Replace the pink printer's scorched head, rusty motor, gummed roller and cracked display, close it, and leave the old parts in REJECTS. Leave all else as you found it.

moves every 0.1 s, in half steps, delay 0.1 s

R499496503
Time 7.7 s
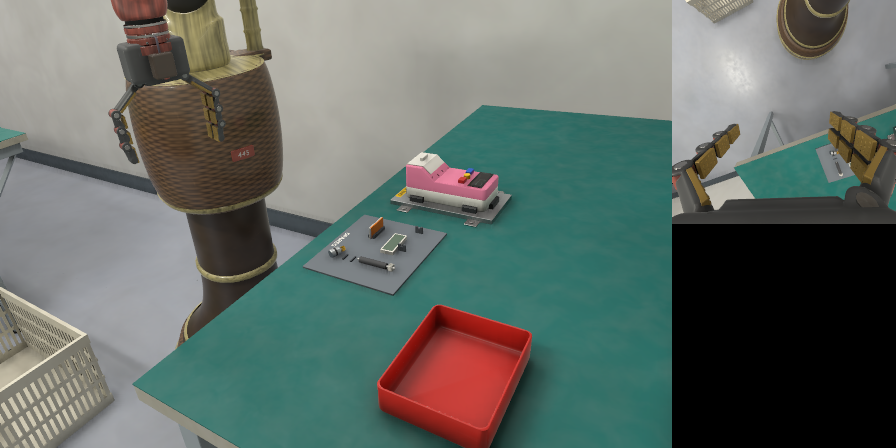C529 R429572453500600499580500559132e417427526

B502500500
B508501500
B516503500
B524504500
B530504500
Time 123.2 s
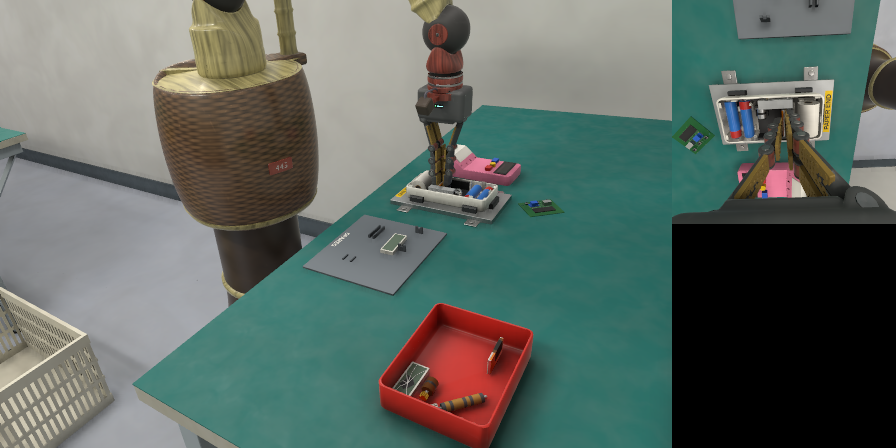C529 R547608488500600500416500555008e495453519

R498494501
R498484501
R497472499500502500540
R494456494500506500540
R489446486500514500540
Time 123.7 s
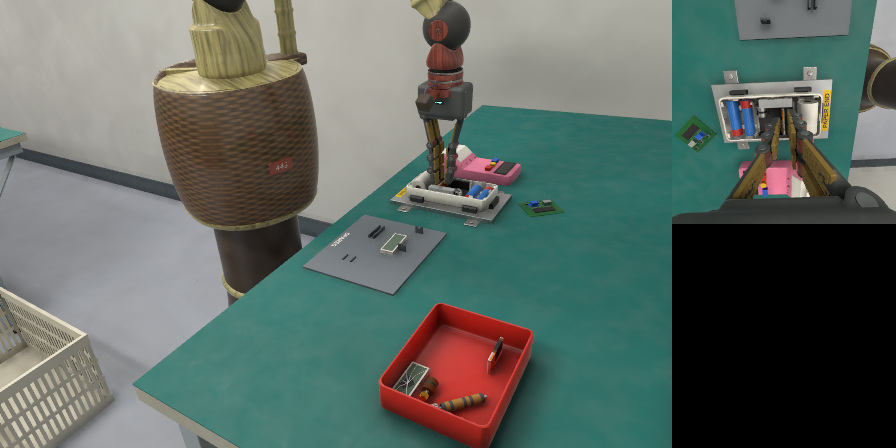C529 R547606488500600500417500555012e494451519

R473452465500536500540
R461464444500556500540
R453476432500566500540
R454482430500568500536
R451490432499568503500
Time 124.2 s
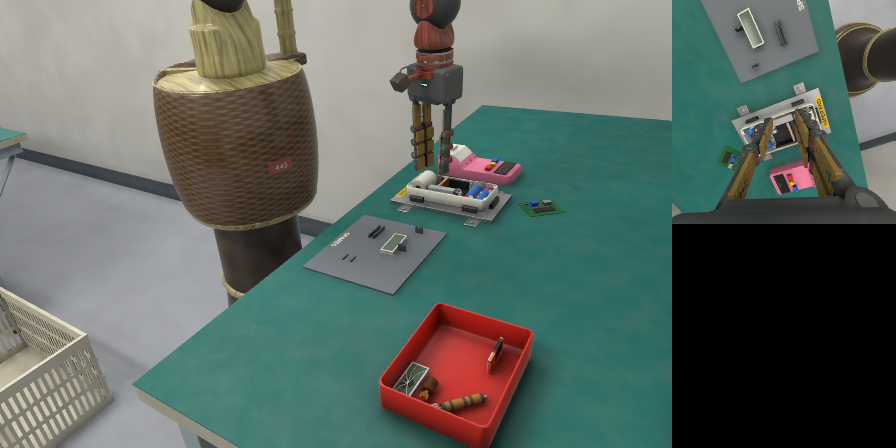C529 R540595476500600500444500583042e486445516

R451494432499568503500
R451498432498568501500
R451502432498568501500
R452508431498568501500
R454516434498566501500
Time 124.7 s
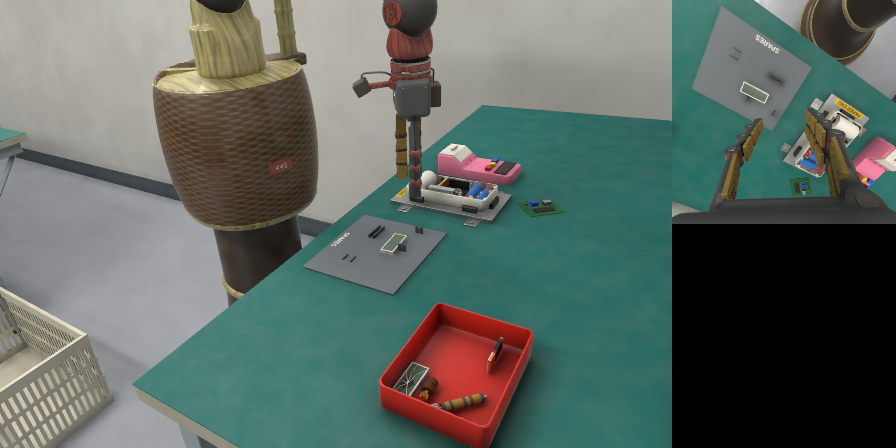C529 R527595457500600501506499600069e480446506

R460528443498556501500
R468540456498544501500
R481540477498526501500
R491534494
R498516504
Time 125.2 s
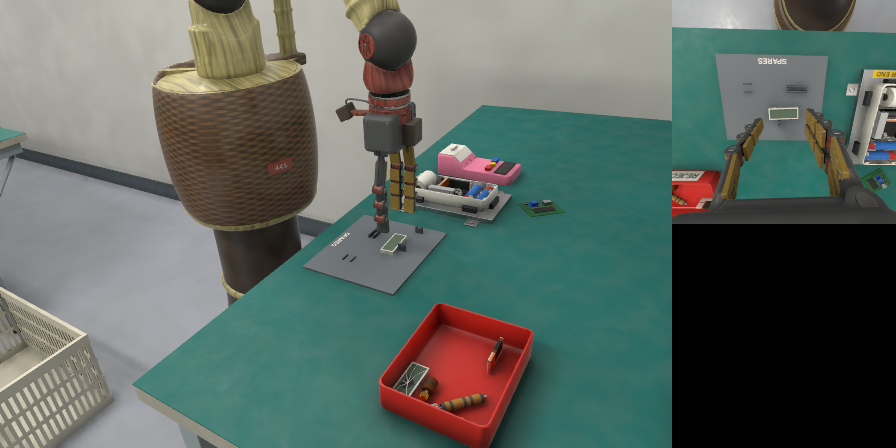C529 R518604443500600501551499586069e478453496

hold
R498496501
hold
hold
hold
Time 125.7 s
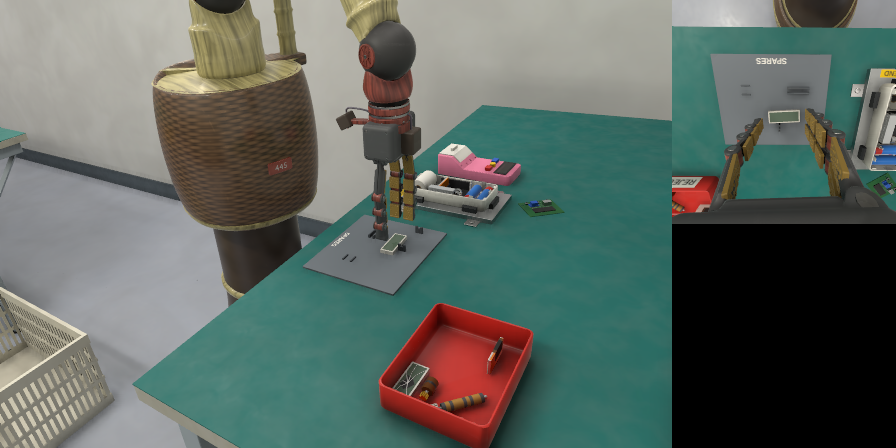C529 R518606443499600500551500586069e479454495

R498506501
R498516501
R498524501
R500526500
R498524501
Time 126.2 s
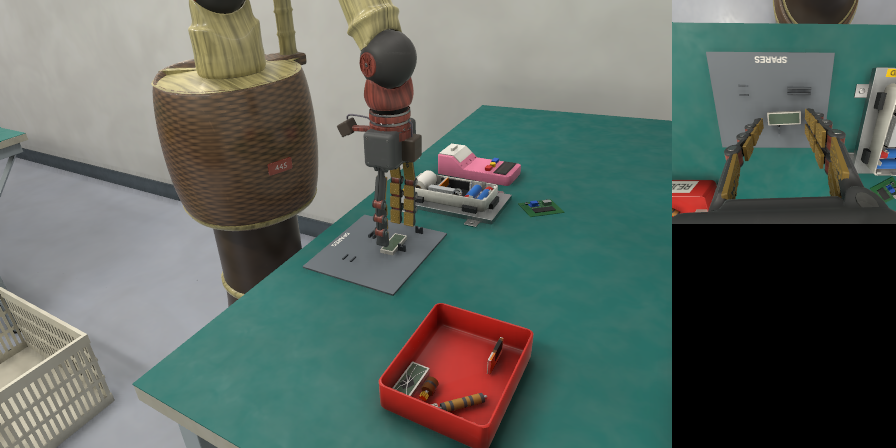C529 R518610443499600500550500586069e480457494

R497516502
R496506500
hold
hold
R498496501500500500480
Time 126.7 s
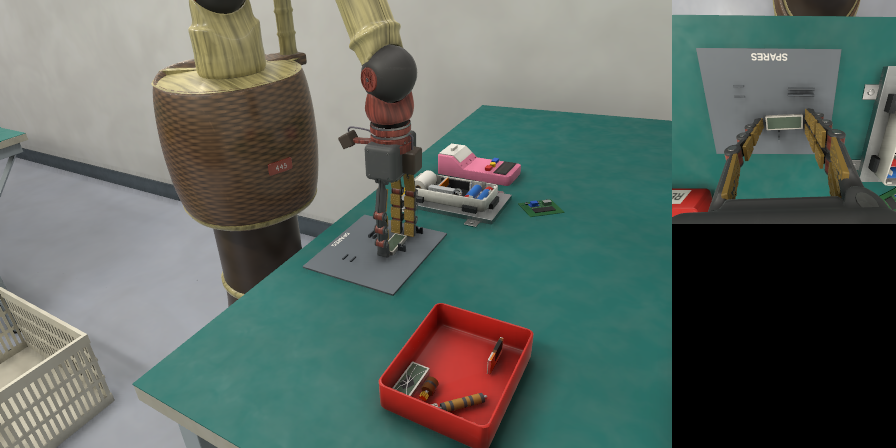C529 R518614443499600500550500586069e481460492

hold
hold
hold
hold
hold
hold
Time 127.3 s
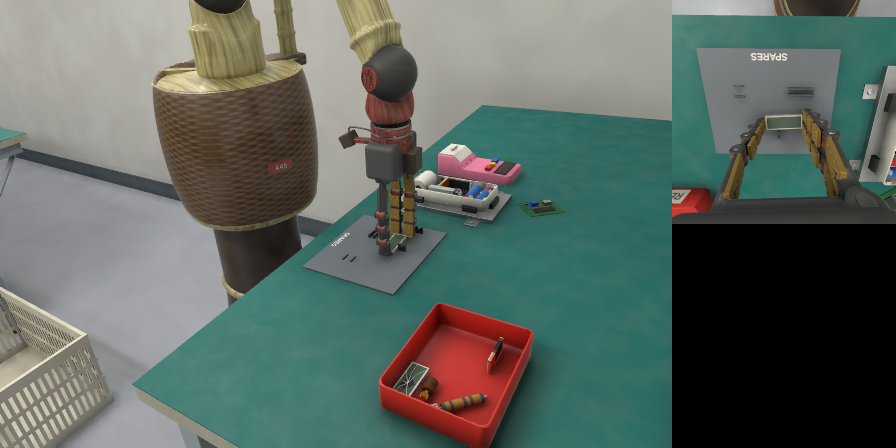C529 R518614443499600500550500586060e481460492

hold
hold
hold
hold
hold
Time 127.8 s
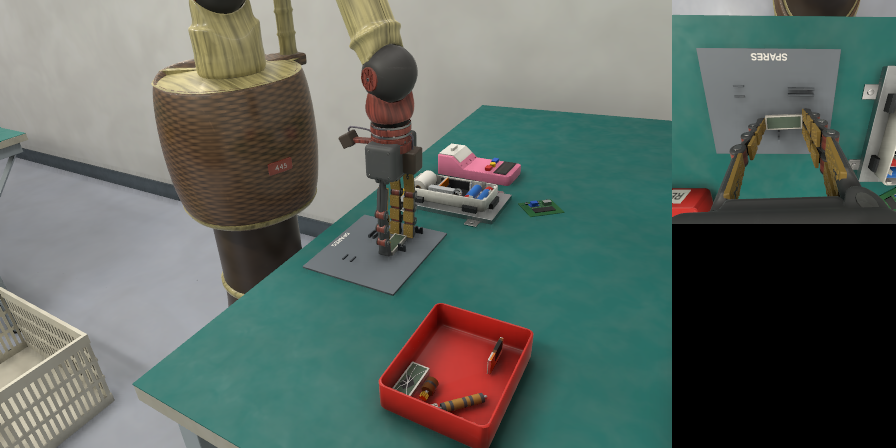C529 R518614443499600500550500586059e481460492

R498486501
R498472501
R497454499
R498440501
R508428502500502500500
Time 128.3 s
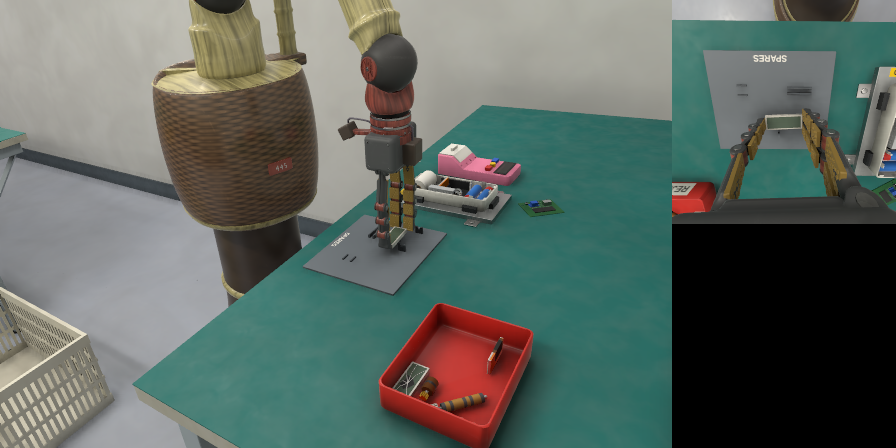C529 R518609443499600500550500586059e480456494

R523428507500506500500
R549440514500516500500
R576454521500524500500
R593468525500528500500
R594478526502528499500
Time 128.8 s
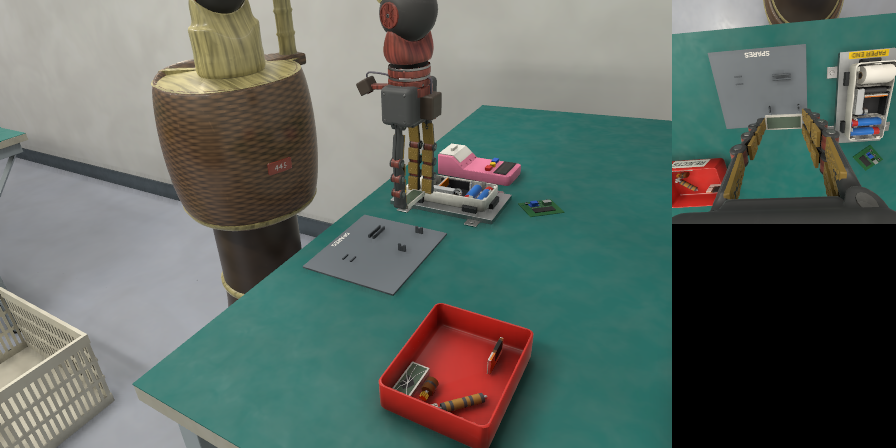C529 R529593446500600499560501580059e481448501

R594484526502528499500
R594488526501528497500
R594494526499528498500
R596498525499528498500
R597502527501528497500
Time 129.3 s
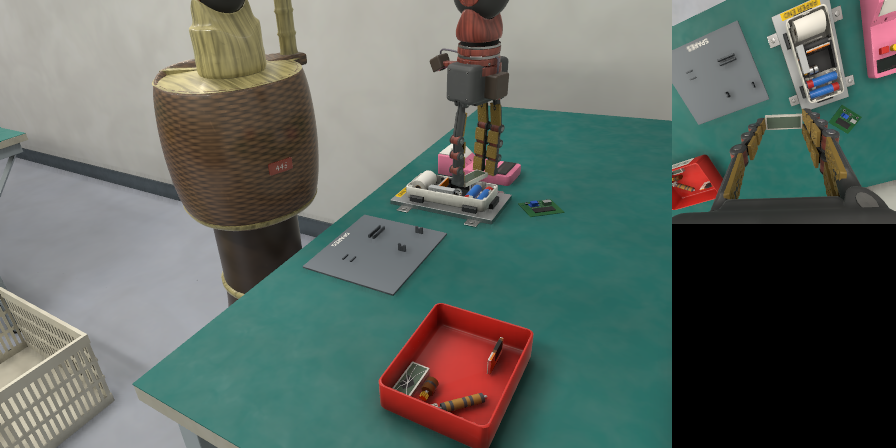C529 R556590453499600500579501561059e494452505

R594506526501526497500
R594512526499526498500
R591520526499528498500
R583532524499526498500
R569546520501522497500
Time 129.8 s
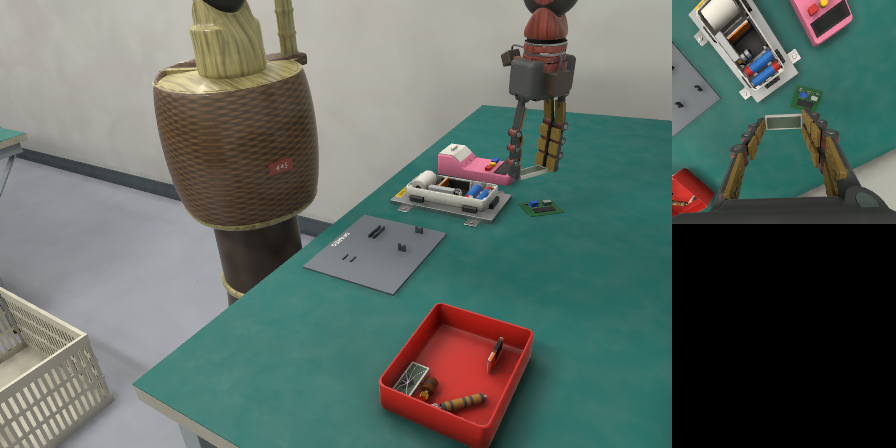C529 R583593461499600500592501538059e510464507

R541558512501512497500
R512564504501504497500
R497554499
R494534499
R496514500
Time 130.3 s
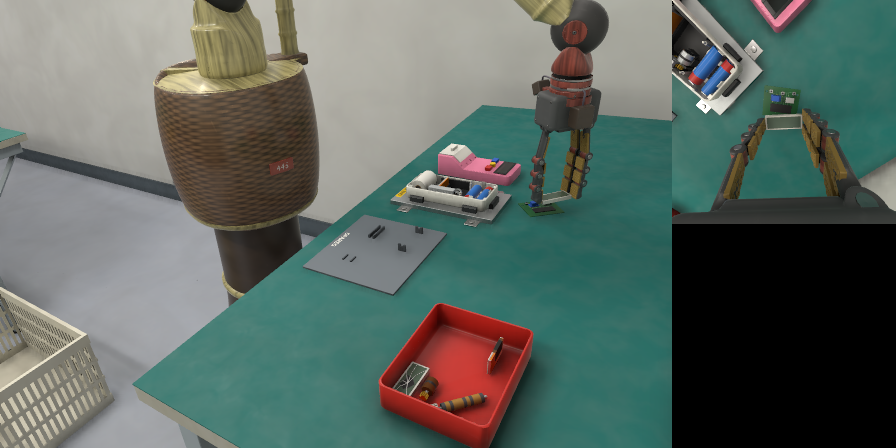C529 R593609464499600501596500528059e519478506

Re498526501
hold
hold
R493498507500510500500
R487500513500520500500
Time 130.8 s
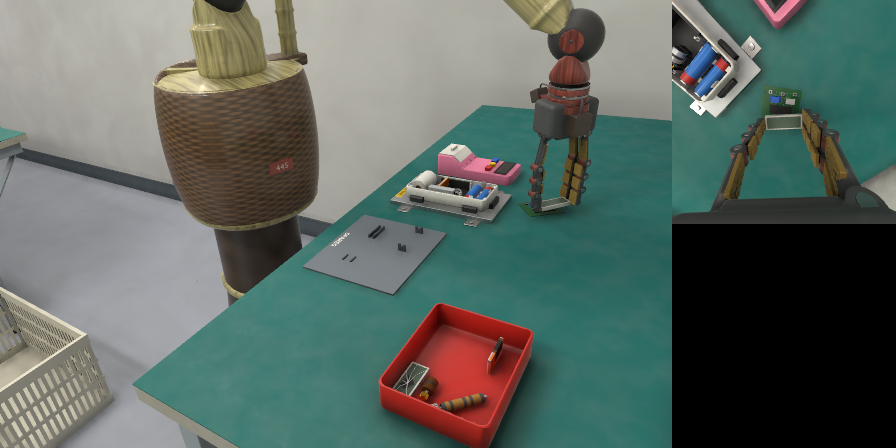C529 R593611464500600501596500527059e519480507

R484498517500522500500
R488498515500520500500
R494502509500512500500
R495508503500504500500
R496510500
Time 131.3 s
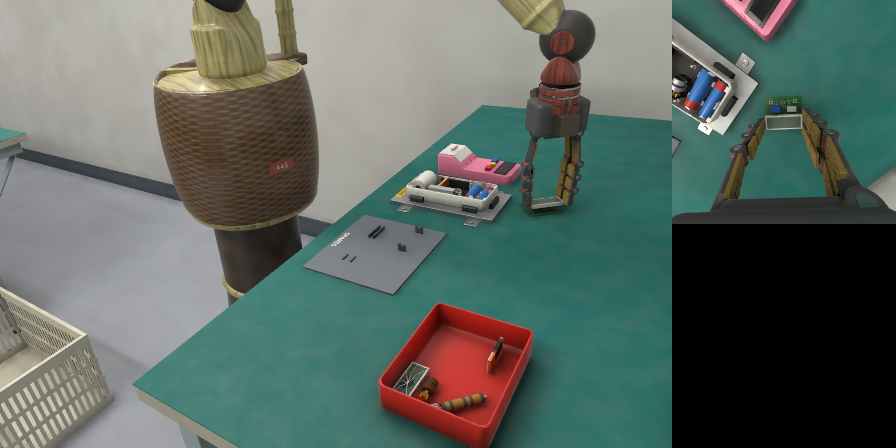C529 R591612467500600501599500512059e518479508

R497508499
hold
hold
R497508502
R497516502
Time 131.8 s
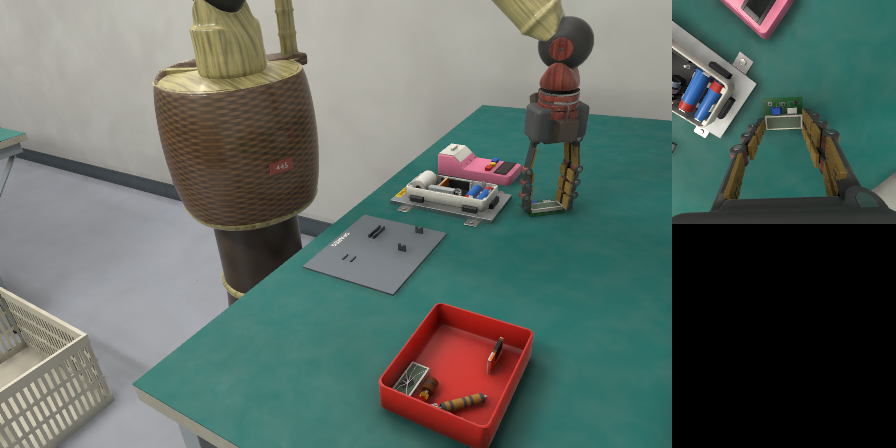C529 R591614467500600501599500511059e518480508

R497522502
R496528500
R496530500
hold
hold
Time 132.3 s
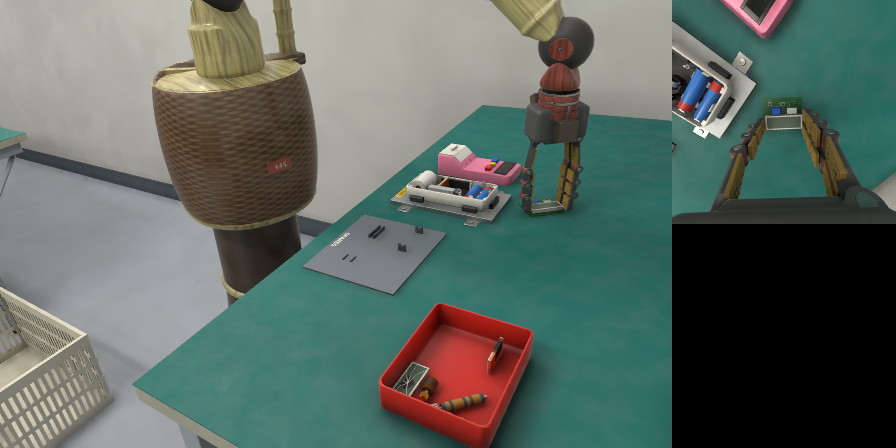C529 R591614467500600501599500512059e519482507

R496520500
R497512502
R497504502
R494496501
R494484501
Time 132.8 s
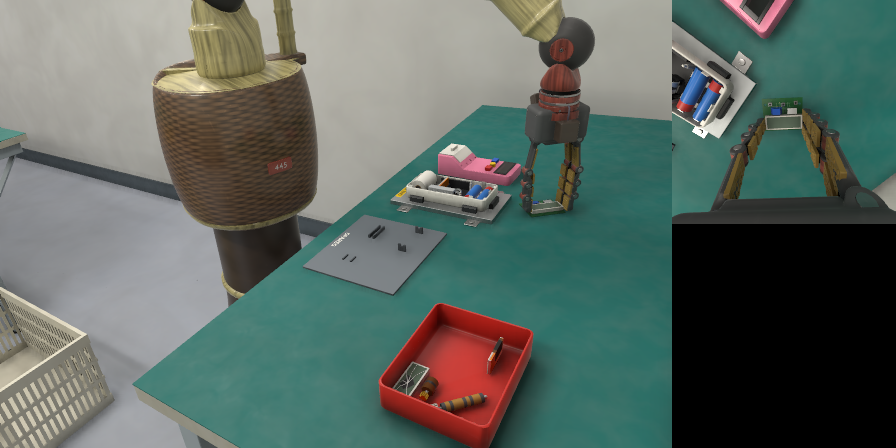C529 R591614467500600501599500512059e519481507

R494470501
R495446503
R495432503
R489432502500492500500
R480446505500482500500
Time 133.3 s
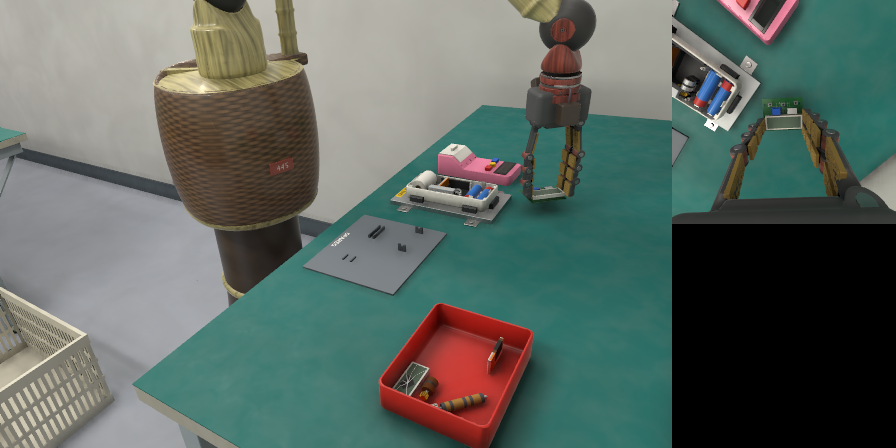C529 R591605467500600500599500512059e516473509

R460462511500462500500
R440476516501444502500
R430486520501434502500
R428494521501432502500
R430504520500432500500
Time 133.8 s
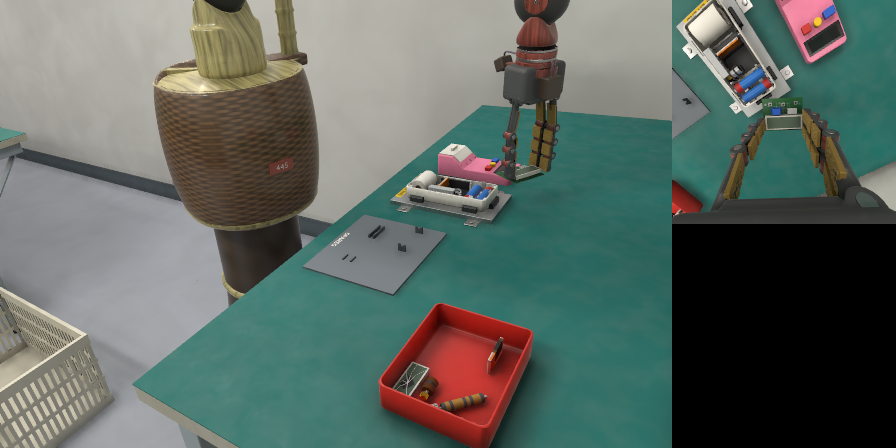C529 R579596470500600500587500550059e508461512

R436512519500438500500
R455520511501458502500
R477524505501480502500
R492516503
R497502502500498500500
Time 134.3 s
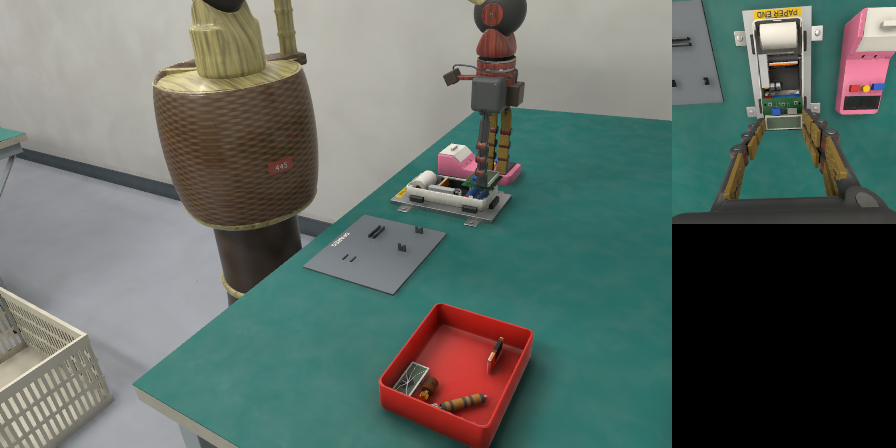C529 R566601474500600500555500583059e503457513

hold
hold
R497496499
hold
hold
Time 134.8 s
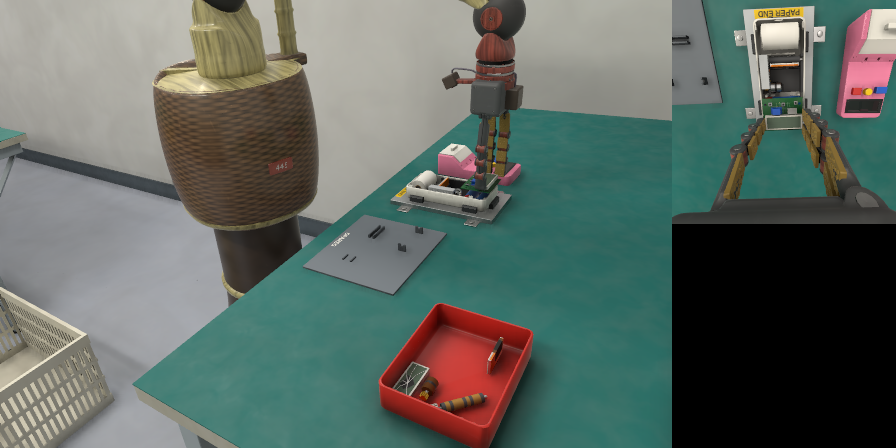C529 R565602474499600500555500584059e503458513

R499496498
hold
hold
hold
R486500508
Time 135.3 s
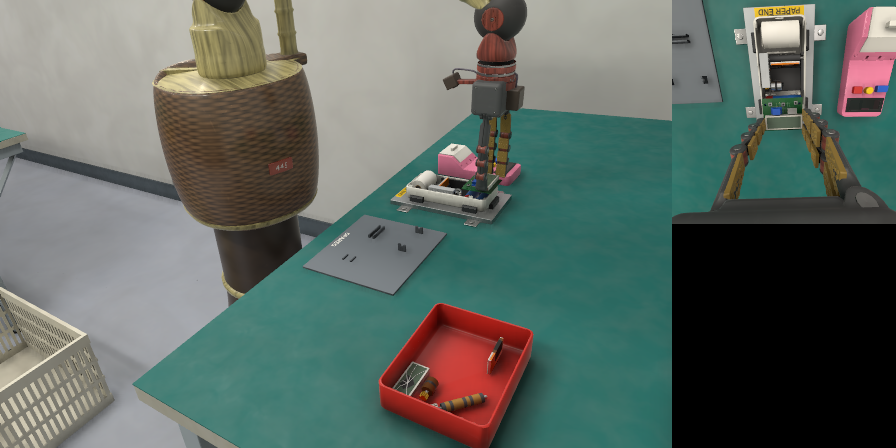C529 R566602474499600500555500584059e503458513

R478504514
R483508511
R492510505
R497514502
R500512500
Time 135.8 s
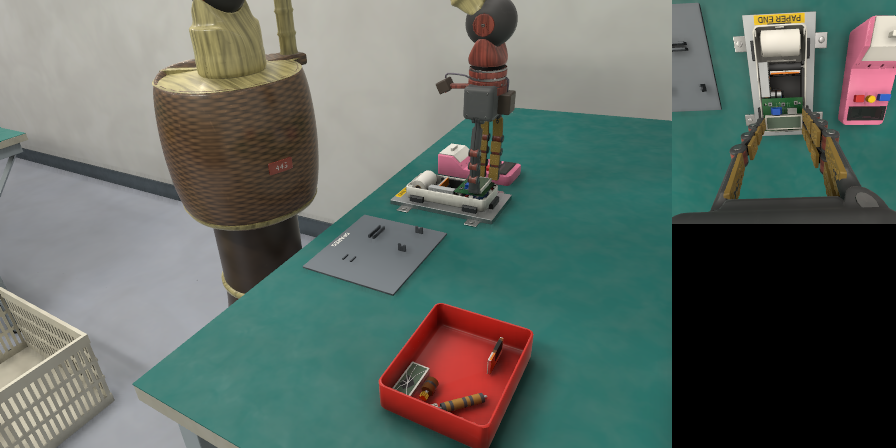C529 R563605476499600500555500584059e502458513

R497506499
R496502500
hold
hold
R497496499
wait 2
